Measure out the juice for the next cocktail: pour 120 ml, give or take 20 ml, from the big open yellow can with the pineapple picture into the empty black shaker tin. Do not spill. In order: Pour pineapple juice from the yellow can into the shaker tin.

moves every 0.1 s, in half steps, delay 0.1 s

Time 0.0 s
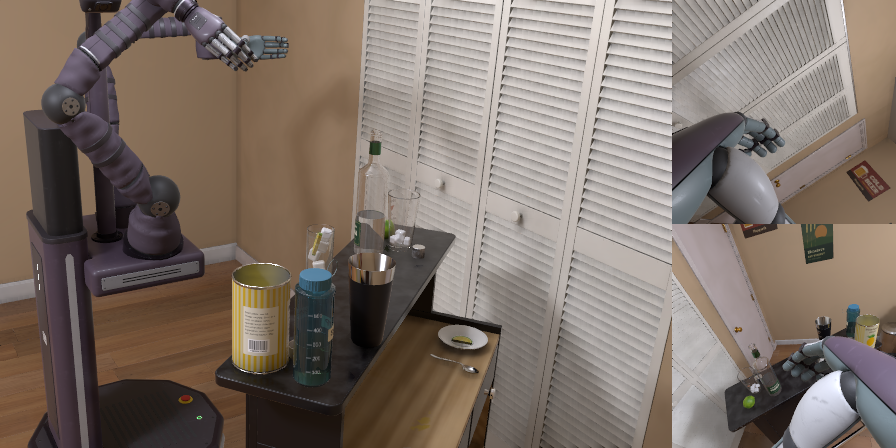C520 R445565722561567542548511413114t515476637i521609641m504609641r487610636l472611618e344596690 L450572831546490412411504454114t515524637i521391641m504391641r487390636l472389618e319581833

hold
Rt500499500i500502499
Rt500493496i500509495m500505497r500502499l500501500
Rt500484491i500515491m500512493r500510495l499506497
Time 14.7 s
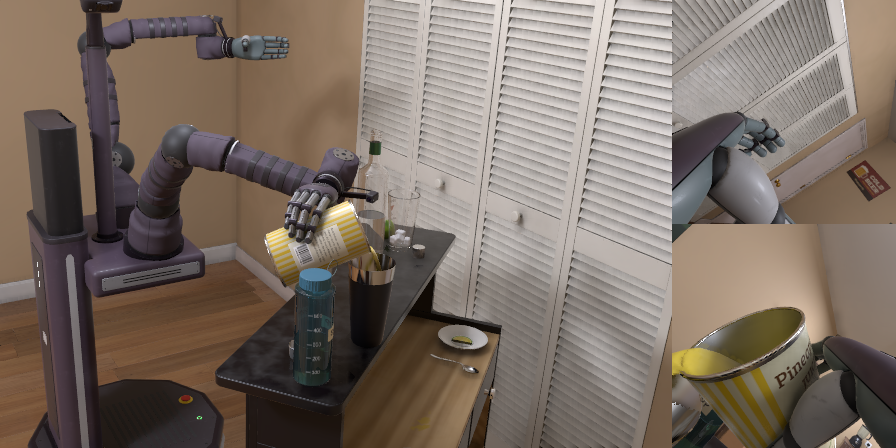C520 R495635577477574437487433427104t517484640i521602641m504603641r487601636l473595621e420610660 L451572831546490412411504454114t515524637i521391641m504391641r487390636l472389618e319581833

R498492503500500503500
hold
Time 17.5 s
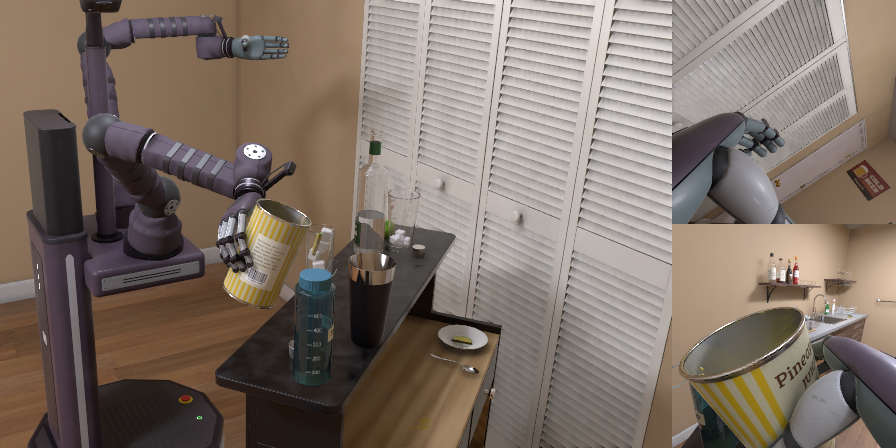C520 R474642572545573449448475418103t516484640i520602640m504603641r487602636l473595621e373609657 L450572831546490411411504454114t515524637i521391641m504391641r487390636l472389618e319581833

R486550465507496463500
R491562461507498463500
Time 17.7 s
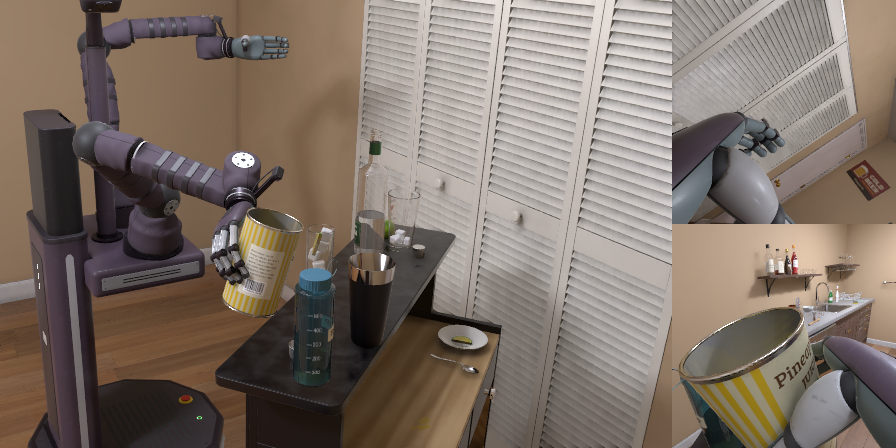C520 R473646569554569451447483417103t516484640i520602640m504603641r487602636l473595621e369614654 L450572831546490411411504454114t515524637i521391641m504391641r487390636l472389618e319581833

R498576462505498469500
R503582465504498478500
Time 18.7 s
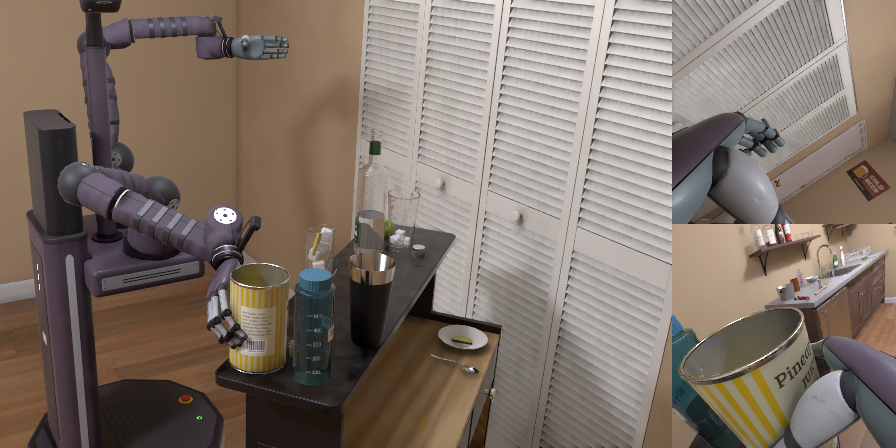C520 R474668560567558454446496416103t516485640i520603640m504603641r487602636l473595621e365631646 L450572831546490412411504454114t515524637i521391641m504391641r487390636l472389618e319581833

R500498503
hold
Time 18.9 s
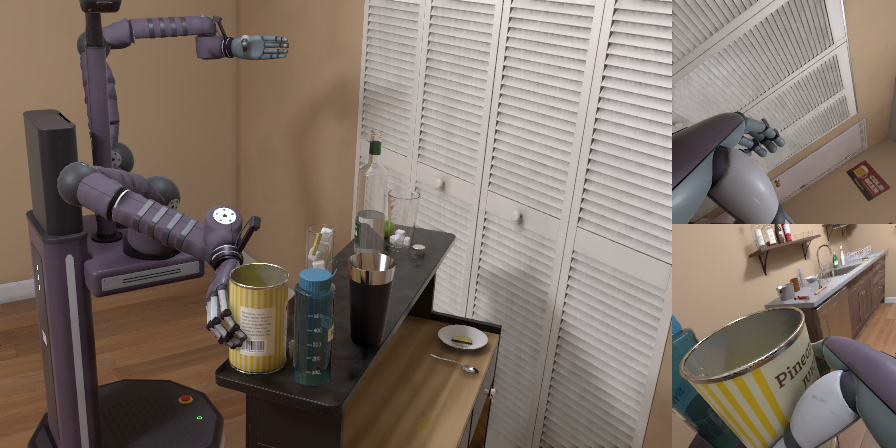C520 R474668560567559454446496416103t516485640i520603640m504603641r487602636l473595621e365631646 L450572831546490412411504454114t515524637i521391641m504391641r487390636l472389618e319581833

hold
R498494503
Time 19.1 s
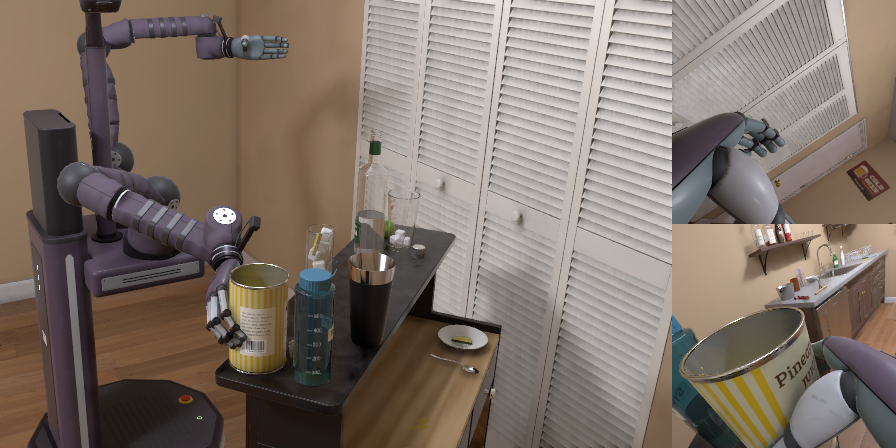C520 R474668560567559455446496416103t516485641i520603640m504603641r487602636l473595621e365631646 L450572831546490412411504454114t515524637i521391641m504391641r487390636l472389618e319581833

hold
hold
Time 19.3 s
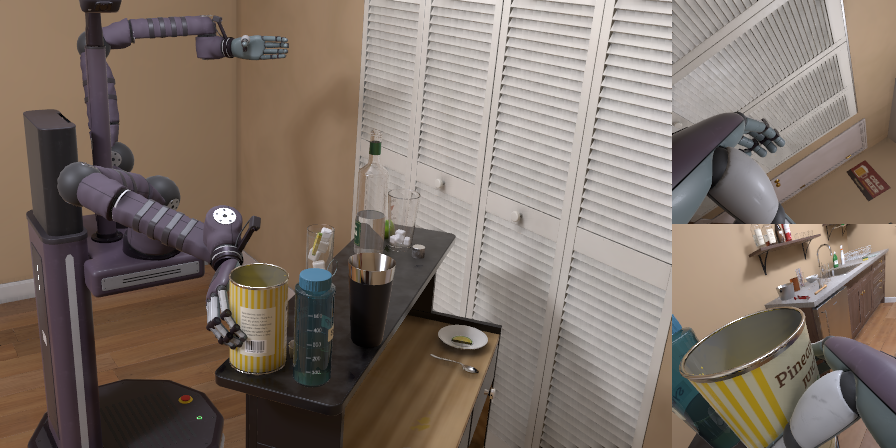C520 R474668560567559455446497416103t516485641i520603640m504603641r487602636l473595621e365630646 L450572831546490412411504454114t515524637i521391641m504391641r487390636l472389618e319581833

hold
hold
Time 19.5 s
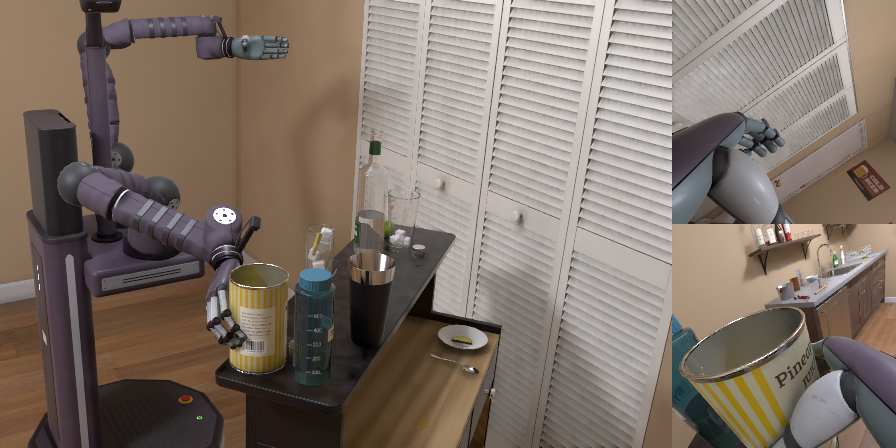C520 R474668560567559455446497416103t516485641i520603640m504603641r487602636l473595621e365630646 L450572831546490412411504454114t515524637i521391641m504391641r487390636l472389618e319581833

hold
R498494503500500500500
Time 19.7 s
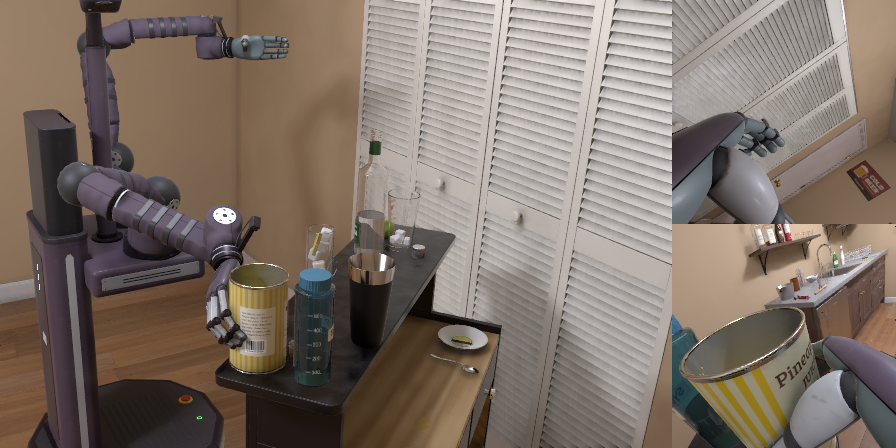C520 R474668560567559455446496416103t516485641i520603640m504603641r487602636l473595621e365630646 L450572831546490412411504454114t515524637i521391641m504391641r487390636l472389618e319581833

hold
R499498502t500523504i500482500m500489499r501496501
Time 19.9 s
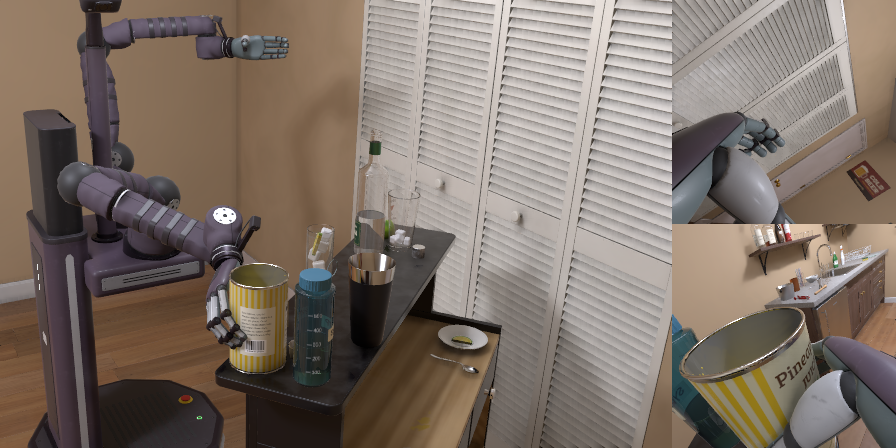C520 R474668560567559455446497416103t516485641i520603640m504604641r487602636l473595621e365630646 L450572831546490412411504454114t515524637i521391641m504391641r487390636l472389618e319581833

Rt500506502i500495501m500497500r500499500
Rt500498499i500501500m500501500r500501500l500501500
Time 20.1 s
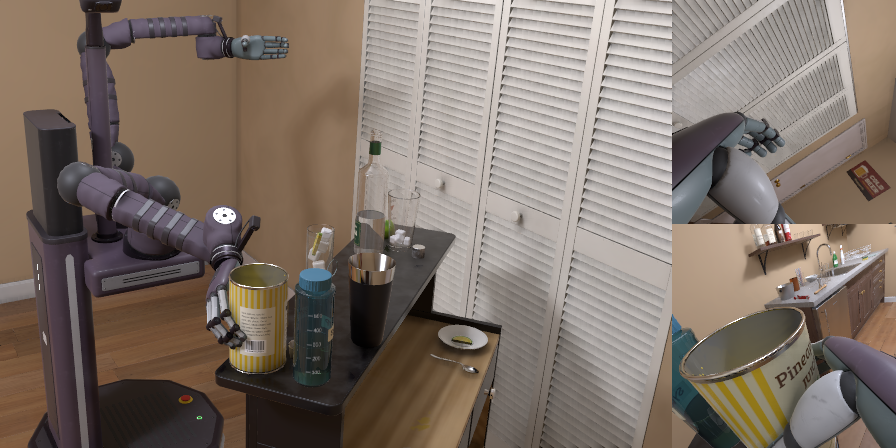C520 R474668560567559455446497416103t516485641i520603640m503604641r487602636l473595621e365631646 L450572831546490412411504454114t515524637i521391641m504391641r487390636l472389618e319581833

Rt500496498i500503500m500503500r500503500l500504500
Rt500498499i500502500r500503500
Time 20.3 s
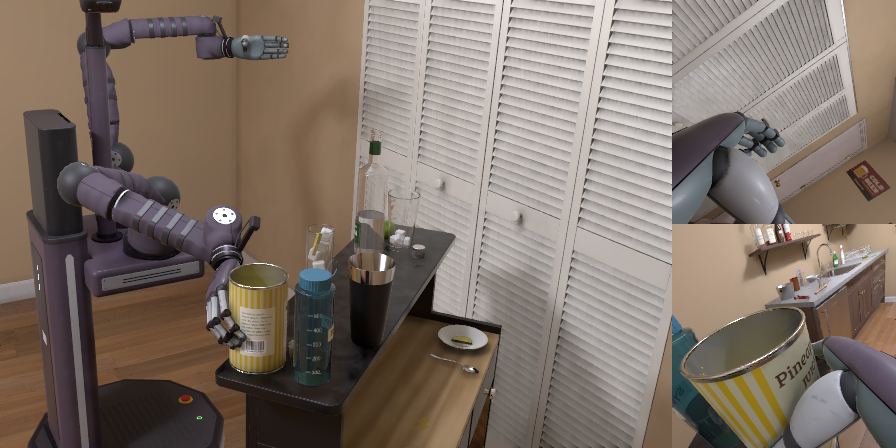C520 R474668560567558455446497416111t516479639i520605640m503606641r487604636l473596621e365631646 L450572831546490412411504454114t515524637i521391641m504391641r487390636l472389618e319581833

Rt500499499m500501500
Rt499490496i501505500m501505499r501507499l499512497
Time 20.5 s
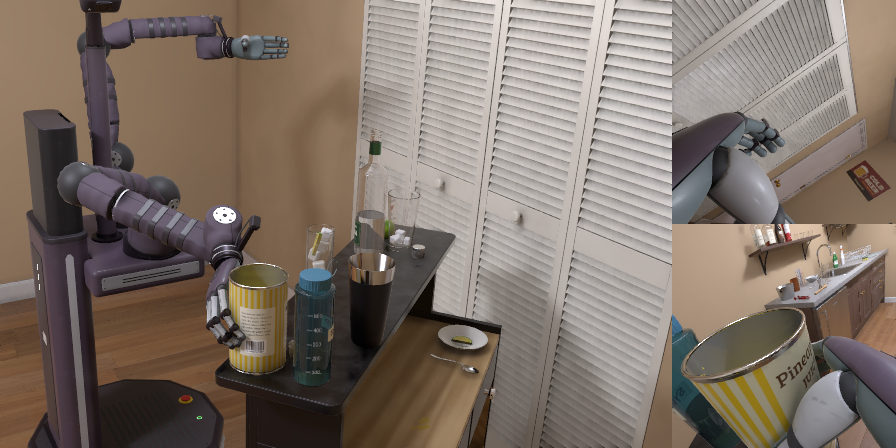C520 R474668560567559454446496416112t516480639i520607640m503607641r487606636l473599621e365630646 L450572831546490412411504454114t515524637i521391641m504391641r487390636l472389618e319581833

Rt499494498i501505499
R499496504t499491496i501508496m501508496r501510496l499512495
